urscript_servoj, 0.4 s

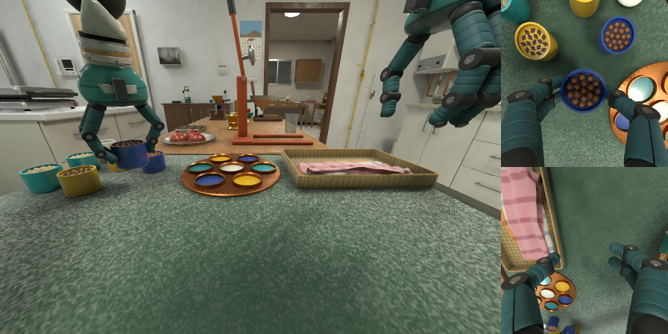R joints 108 81 -67 123 104 -92 -113, 424 -217 168, 0 0 -100, -100 -1 0, 71, tips 0 -45 145, 12 44 146, -12 44 147. L joints 130 71 -111 112 -90 69 20, 515 238 87, 17 15 -97, 70 -72 1, 50, tips 0 34 145, 12 -34 147, -12 -33 147. Torso joints 397. Base. Head 0 22. Camera 190 0 181, 93 0 -38, 0 -100 0
servoj([1.8924, 1.4099, -1.1673, 2.1382, 1.8116, -1.6107, -1.9646]) # right
rq_move(111) # right
set_thumb([0.000, -0.045, 0.145]) # right
set_index([0.012, 0.044, 0.146]) # right
set_middle([-0.012, 0.044, 0.147]) # right
servoj([2.2717, 1.2376, -1.9381, 1.9554, -1.5651, 1.2015, 0.3536]) # left
rq_move(153) # left
set_thumb([0.000, 0.034, 0.145]) # left
set_index([0.012, -0.034, 0.147]) # left
set_middle([-0.012, -0.033, 0.147]) # left
set_torso([0.397])
set_base([0.000, 0.000, 0.0000])
set_head([-0.0016, 0.3848])

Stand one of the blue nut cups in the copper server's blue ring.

servoj([1.8915, 1.4090, -1.1680, 2.1383, 1.8108, -1.6100, -1.9640]) # right
rq_move(110) # right
servoj([2.3075, 1.1265, -1.9171, 1.9203, -1.5125, 1.2250, 0.4187]) # left
rq_move(184) # left
set_thumb([0.000, 0.022, 0.143]) # left
set_index([0.012, -0.026, 0.145]) # left
set_middle([-0.012, -0.023, 0.145]) # left
set_head([0.0002, 0.3825])
